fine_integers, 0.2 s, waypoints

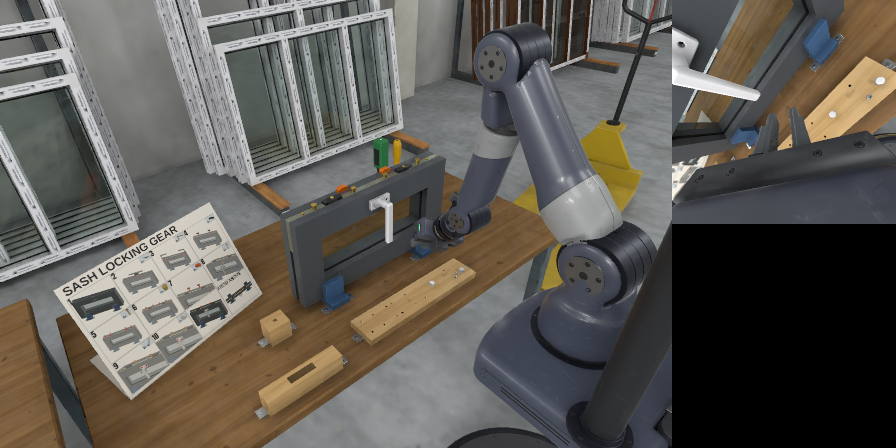R 489 -24 917, 66 -5 -75, -45 -83 -34, 19. Base. Camera -145 659 1629, 68 -46 -57, -59 -81 -6
48894,-2421,91652,-26610,8437,-10327,1868,0,0,0

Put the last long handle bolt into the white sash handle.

47710,-4752,89351,-29347,6013,-7926,1799,75,2,0
